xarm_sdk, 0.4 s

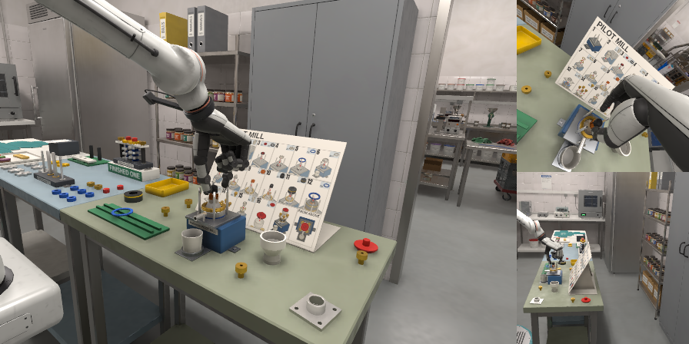R 533 -146 156, 0 0 -100, 100 1 0, 26, tips 21 33 176, 22 99 178, 9 62 106, -14 57 94, -30 55 85. Base. Camera 3 -631 371, 80 55 -25, 57 -82 5
arm.set_servo_cartesian([533.4, -145.5, 155.6, 179.9, 0.2, 90.5])
arm.set_gripper_position(160)
arm.move_thumb(21.3, 33.4, 176.3)
arm.move_index(21.9, 98.8, 177.9)
arm.move_middle(8.9, 61.8, 105.5)
arm.move_ring(-13.9, 57.0, 93.7)
arm.move_little(-29.8, 55.2, 84.9)
base.move(0.0, 0.0, 0.0)

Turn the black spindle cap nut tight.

arm.set_servo_cartesian([546.7, -137.2, 154.8, 179.9, 0.2, 90.5])
arm.set_gripper_position(109)
arm.move_thumb(21.2, 33.5, 176.2)
arm.move_index(21.7, 99.0, 177.9)
arm.move_middle(8.9, 62.2, 105.4)
arm.move_ring(-14.2, 57.6, 93.0)
arm.move_little(-30.2, 55.3, 84.2)
base.move(0.0, -0.1, 0.0)
